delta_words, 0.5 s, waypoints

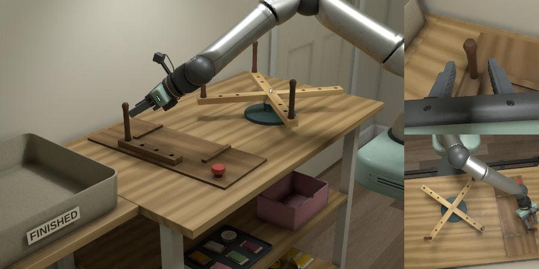R -191 559 1422, -80 56 22, 27 0 96, 45. Base. Camera 687, -1 41 91, 100 2 0

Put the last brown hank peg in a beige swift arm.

R left 31 down 36 away 9 close 3 B500500500
